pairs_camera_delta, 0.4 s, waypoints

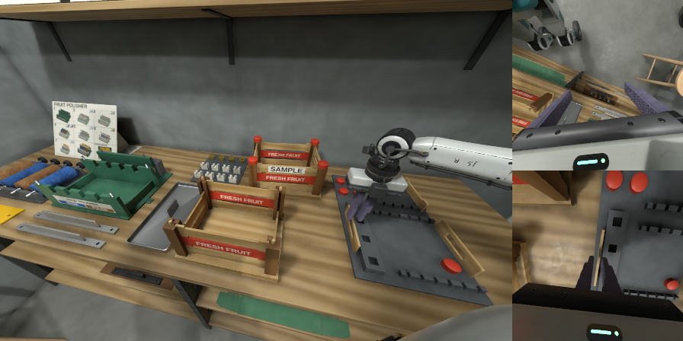R 319 144 549, -1 80 60, 97 15 -19, 19. L -463 137 200, 0 80 60, -94 20 -27, 128. Base. Camera 527, 0 -80 -60

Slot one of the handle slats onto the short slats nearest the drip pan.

R: position x=+2 y=+28 z=+17 rotation rx=-0.4 ry=+0.4 rz=-0.5 | L: position x=+0 y=+0 z=+0 | base forward=+0 left=+0 turn_left=+0.0
